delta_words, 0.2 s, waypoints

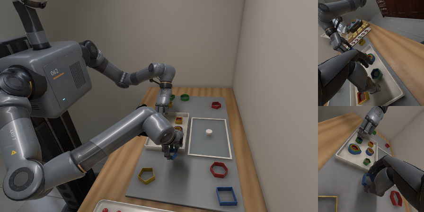R 3 529 509, 0 100 -1, 45 1 90, 32, tips 17 21 123, 26 70 125, 6 70 125, -14 42 57. L -30 529 769, 0 100 0, 24 0 97, 66, tips 17 -5 124, 27 -88 125, 6 -88 125, -13 -40 66. Base. Camera 606, -5 53 85, 100 9 0

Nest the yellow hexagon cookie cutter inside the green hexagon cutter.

R right 3 away 23 cw 1 close 15t501512498i499494499m500494498r500499501 L right 9 away 43 ccw 8 open 1t500500500i500500500m500500500r500500500 B500500500
